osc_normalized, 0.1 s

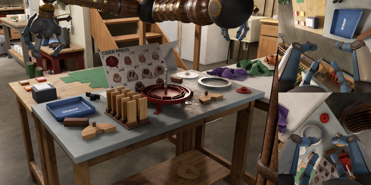R 497 -419 327, 0 0 -100, 0 100 0, 70, tips 0 -45 179, 44 0 179, 0 44 179, -44 0 179. L 808 555 351, 53 -1 -85, -56 -75 -35, 83, tips 0 57 179, 46 0 179, 0 -46 179, -46 0 179. Camera -432 1005 605, 73 -58 -35, -63 -78 -1

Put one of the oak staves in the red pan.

[0.000, 0.000, 0.000, 0.000, 0.000, 0.000, 0.28, 0.000, 0.000, 0.000, 0.000, 0.000, 0.000, 0.000, 0.000, 0.000, 0.000, 0.000, 0.000, 0.120, -0.073, 0.054, 0.037, -0.048, -0.046, 0.38, 0.000, -0.022, 0.000, -0.025, 0.000, 0.000, 0.000, 0.025, 0.000, 0.025, 0.000, 0.000]
